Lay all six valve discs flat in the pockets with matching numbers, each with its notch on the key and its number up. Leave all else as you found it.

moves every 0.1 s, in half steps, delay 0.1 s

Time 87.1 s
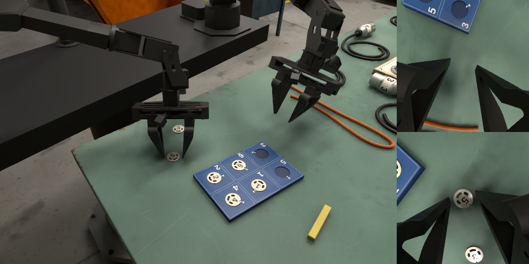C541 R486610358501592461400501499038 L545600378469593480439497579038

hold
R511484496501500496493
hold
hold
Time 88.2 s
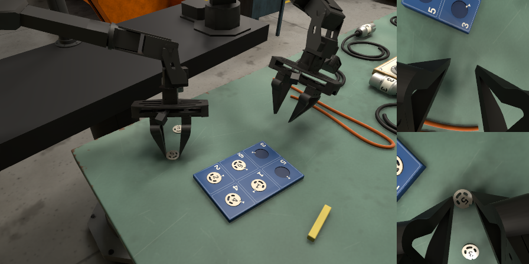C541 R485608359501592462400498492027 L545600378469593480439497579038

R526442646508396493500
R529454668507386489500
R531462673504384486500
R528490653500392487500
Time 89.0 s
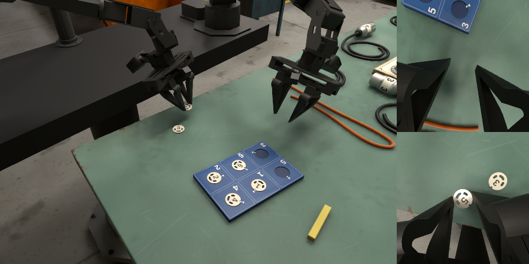C541 R491606397533593483458498409027 L545600378469593480439497579038

R503512503499494498511
R503502503
hold
hold
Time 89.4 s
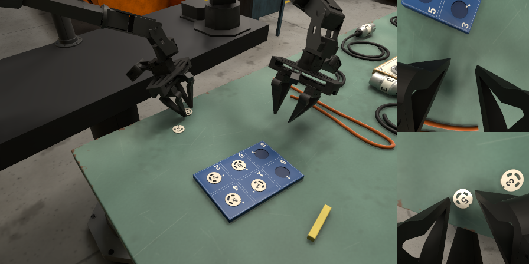C541 R491611398533593484465496407038 L545600378469593480439497579038

R510442499504504492500
R516396490504508488500
R512378466505512490500
R509374435505516490500
R511400392505522490500
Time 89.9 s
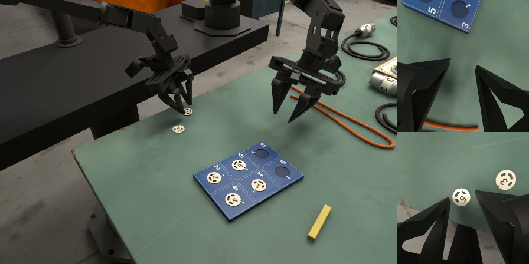C541 R491606397533593483463496407038 L545600378469593480439497579038

R508432353502526493500 L497474491495502498500
R508452330502528495500 L475472494492516496500
R508458323502530493500 L442472497492536496500
R508460323502532493500 L389478497494558496500
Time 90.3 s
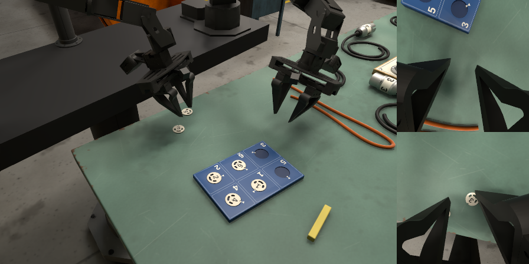C541 R491599379531593480452497412038 L545600378469593480439497579038

R508464323501532491500 L342486498497572497500
R509474325500532494500 L313488500498580501500
R512482322501532496500 L303490501498582505500
R513482320499534496500 L311492505496582508500
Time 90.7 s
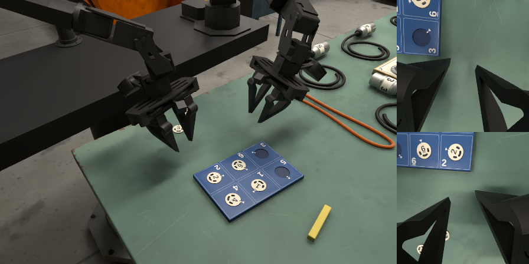C541 R491599352526593475438497422038 L527601379465593491469497595038

R512486324498534494500 L322494505495580510500
R510484346498528494500 L344500504493574511500
R510480378497522492500 L372506503493562511500
R511478422498514494500 L412510497493542509500
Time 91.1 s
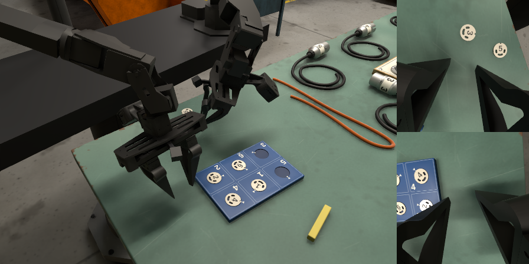C541 R491600325521593470425496434038 L499604381461592509513496599038

L450508490
L478498485
L493488486492504503500
hold
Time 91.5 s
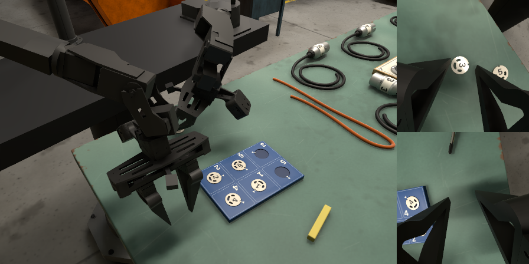C541 R491600316519593469421496439038 L488608382460590515530497595038

hold
L491486486
L488494485
hold
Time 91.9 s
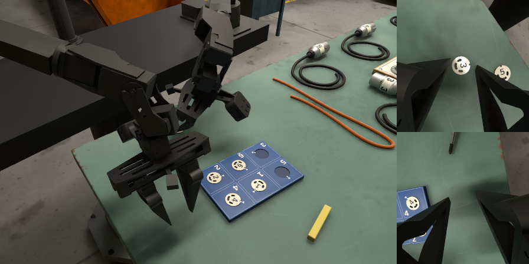C541 R491600316519593469420496439038 L488609382460590515531498595038

L489488487
hold
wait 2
L488478491
L489476493494500502486
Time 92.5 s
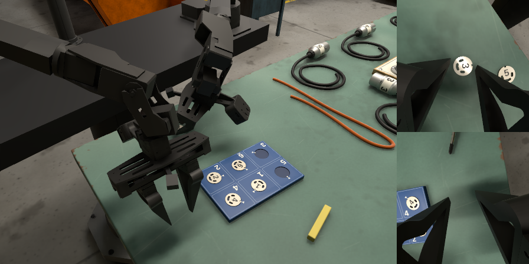C541 R491600316519593469420496439038 L488610381460590515531498595038

hold
hold
L490476495494502502493
hold
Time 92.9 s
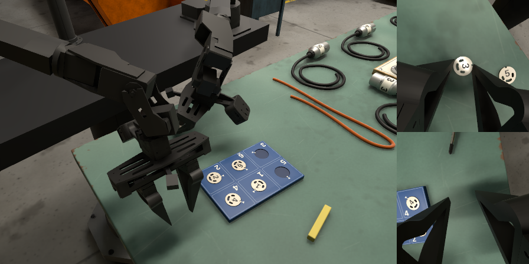C541 R491600316519593469420496439038 L488610381460590515531498595027

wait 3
L498442488492498501500
L507412483489490500500
L527398476490474497500
L551394465488456496500
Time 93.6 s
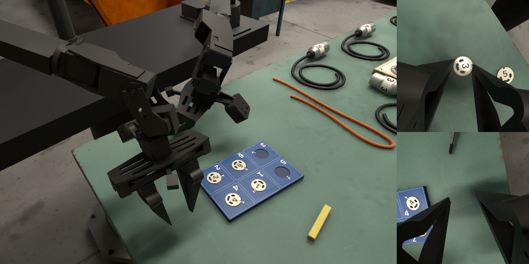C541 R491600316519593469420496439038 L488608381459590514529498596027

L589416452485432499500
L620436437482414502500
L640446428477400506500
L647450423474396511500
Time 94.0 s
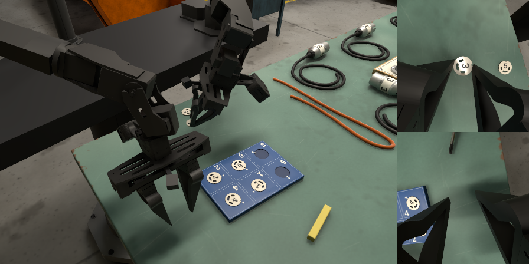C541 R491600316519593469420496439038 L499602375459591497494501600027

L642452423472394518500
L634456423474396524500
L617478434482404527500
L595498445489416529500
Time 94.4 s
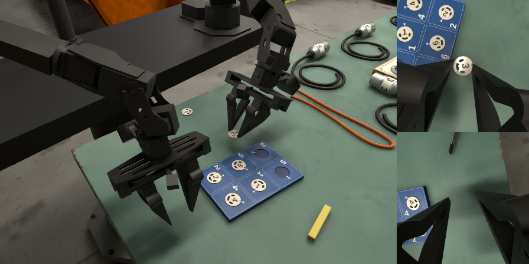C541 R491600316519593469420496439038 L521602364462586466440505580027

L568502457491442522500
L539506467493466515500
L518500479
L507488483
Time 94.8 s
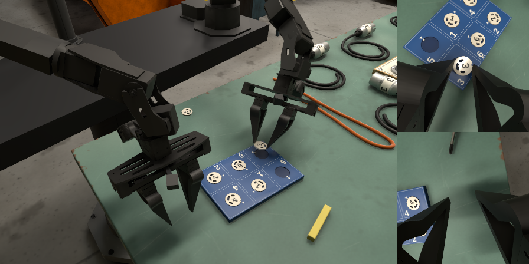C541 R491600316519593469420496439038 L531605359466581453418499557027

hold
hold
L510478480
L514486478
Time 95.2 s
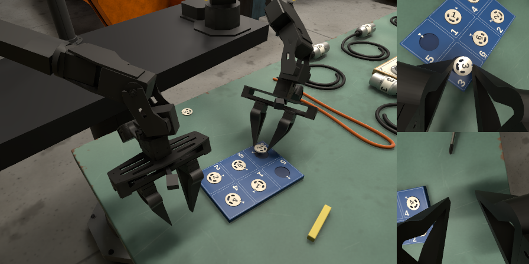C541 R491600316519593469420496439038 L531606359465581453418498557027

hold
L513482483
hold
hold
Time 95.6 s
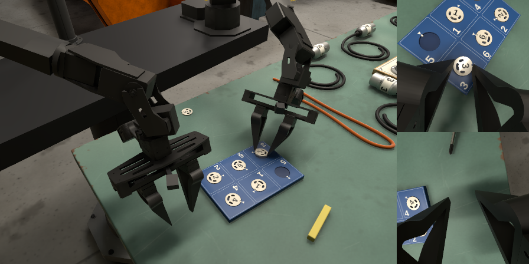C541 R491600316519593469420496439038 L531608358465581453417498556027

hold
hold
L509466488
L509462488
hold
hold
L511460488
hold
hold
L502466489493500498500
hold
R509478497
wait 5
L502466489493500498511
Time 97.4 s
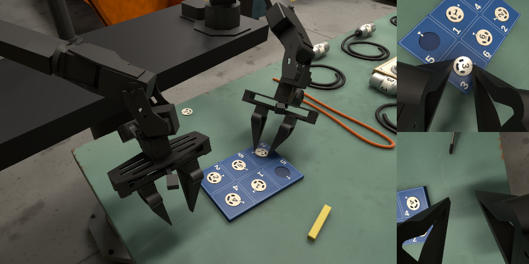C541 R491600316519593469420496439038 L531608358465581453418497557027

hold
hold
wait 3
L499440490488506496500
L492418494485518488500
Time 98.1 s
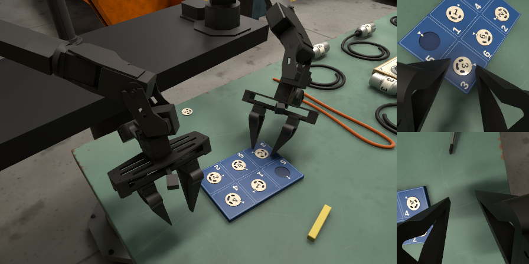C541 R491600316519593469420496439038 L532608358465581453418498557038

L472410512485538482500
L451412534489558474500
L417432565497580473500
L390450591504596475500
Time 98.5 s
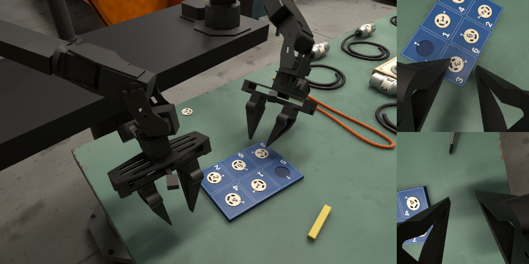C541 R491600316519593469420496439038 L529603362464583458431506572038

L375460609510606480500
L371466622510608486500
L372468623511608494500
L377474621511604502500
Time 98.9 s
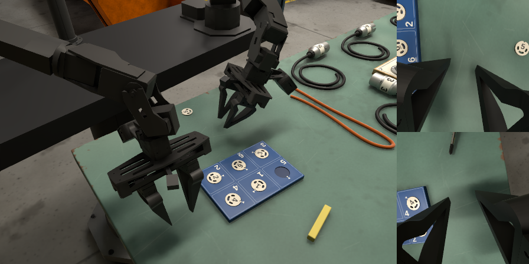C541 R491600316519593469420496439038 L510603380457589488482504598038

L392490608509594507500
L412506588506578511500
L441510548499552509500
L467510514496528506500
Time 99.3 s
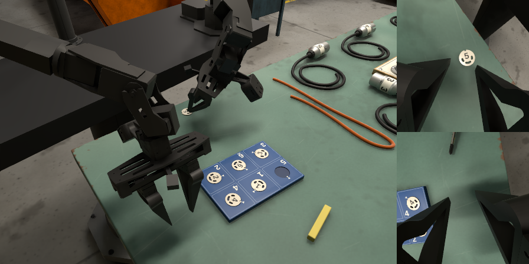C541 R491600316519593469420496439038 L494605397455588517532498595038

L486508496495512504500
hold
hold
hold
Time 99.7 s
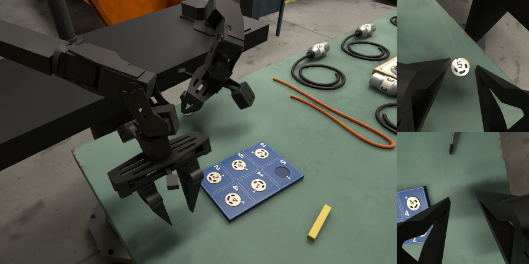C541 R491600316519593469420496439038 L492609399455587521540498592038

L493490486
L491496482
hold
hold
L491486486
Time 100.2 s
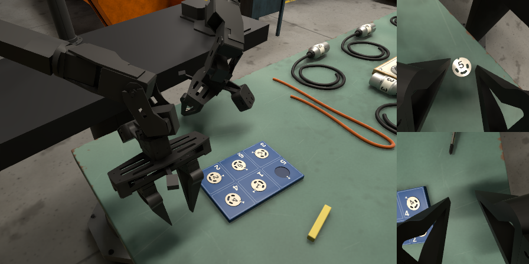C541 R491600316519593469420496439038 L492610398455587521539498592038

hold
hold
L493486487
L497488486494502502486
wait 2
L498488488494500500493
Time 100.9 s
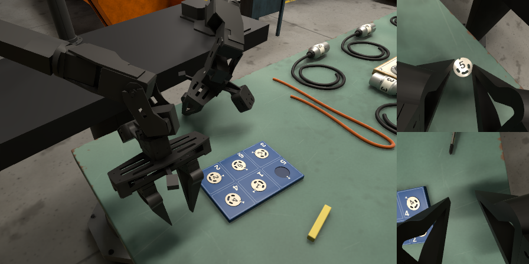C541 R491600316519593469420496439038 L492610398455587521540499592027

hold
hold
L499488490
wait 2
L503454484493494498500
L511422477494484496500
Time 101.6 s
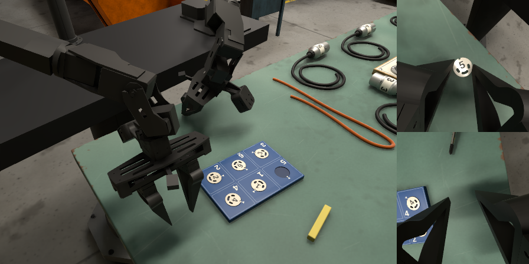C541 R491600316519593469420496439038 L492610397454587521540499592027

L526402459497462491500
L546392433495438485500
L576410401489412481500
L602436380483392476500
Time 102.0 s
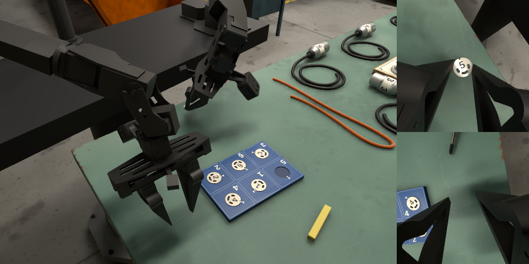C541 R491600316519593469420496439038 L494603394456589515519492598027

L618452365476380479500
L626460358469376483500
L626458356463376492500
L627456354458378500500
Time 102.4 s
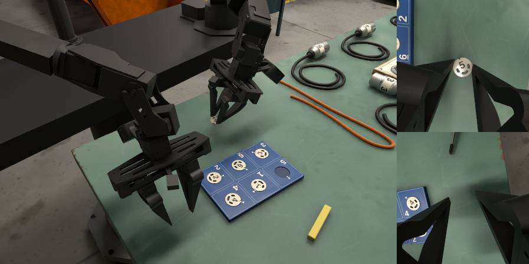C541 R491600316519593469420496439038 L511602376468593484454500589027

L626462356455382510500
L621474362453386517500
L608486378455396524500
L590496399461412528500
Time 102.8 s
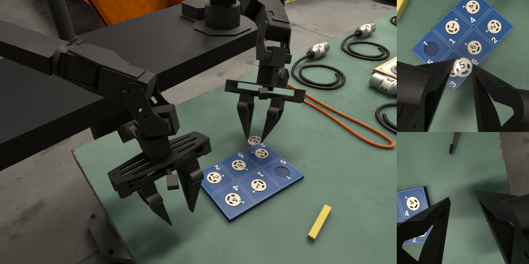C541 R491600316519593469420496439038 L530601356486586450409509540027

L562502428473440524500
L538502453483464517500
L524492471488482508500
hold
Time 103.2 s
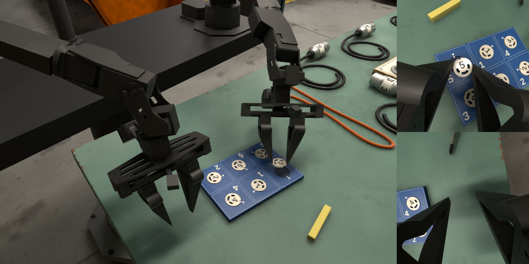C541 R491600316519593469420496439038 L538606347495579438400499507027

hold
hold
L515474482
L518482479
L521484480
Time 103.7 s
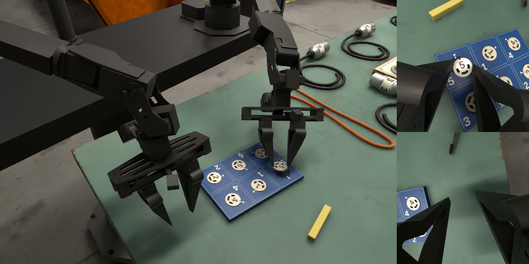C541 R491600316519593469420496439038 L539607346495578438400498506027

hold
hold
hold
hold
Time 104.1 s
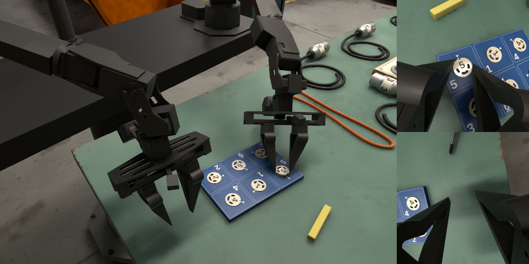C541 R491600316519593469420496439038 L540609345495578438400498505027

L510468486493500498511
hold
hold
hold
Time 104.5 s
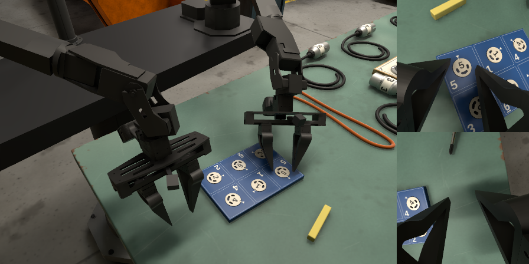C541 R491600316519593469421496439038 L540609345495578438400498506038

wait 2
L507410489490504495500
L504360494487506492500
L503334514488508489500
L502332537486508490500
L497380571492504494500
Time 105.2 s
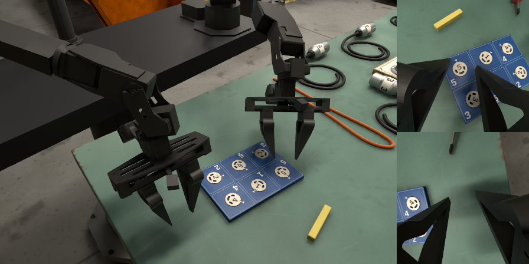C541 R491600316519593469421496439038 L540598346495578437400501509038

L494424598494500500500
L494448615493494505500
L496456620491490505500
L497460605491488505500
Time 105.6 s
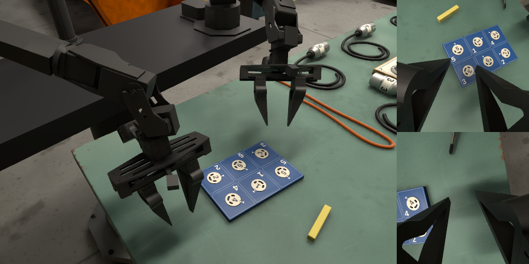C541 R491600316519593469420496439038 L537592362494578438401501510038

L497462584491490505500
L501464551
hold
hold
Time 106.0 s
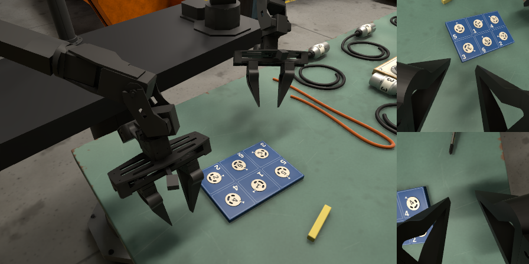C541 R491600316519593469421496439038 L536592375494578438400498506038

hold
L507460495
hold
hold
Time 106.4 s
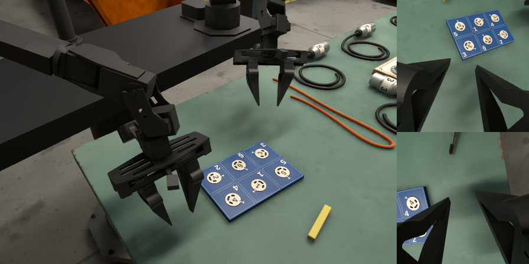C541 R491600316519593469421496439038 L536592376494578438400497506038

hold
hold
hold
hold
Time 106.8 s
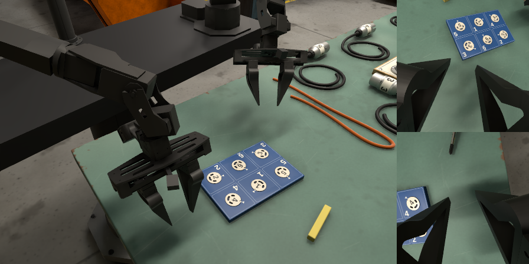C541 R491600316519593469421496439038 L536592376494578438400497506038

hold
